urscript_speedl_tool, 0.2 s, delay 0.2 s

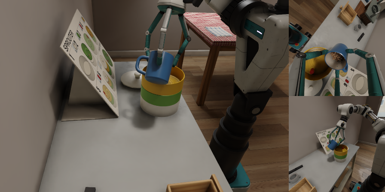R 68 269 560, -12 90 -42, -96 -22 -20, 70, tips 0 -40 199, 36 20 200, -37 24 199. Camera 1336, 4 58 81, 100 -6 0

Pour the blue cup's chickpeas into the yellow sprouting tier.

speedl(in_tool([-0.011, -0.015, 0.013, -0.13, 0.26, 0.01]), a=5)
rq_move(174)
set_thumb([0.000, 0.000, 0.000])
set_index([0.000, 0.000, 0.000])
set_middle([0.000, 0.000, 0.000])
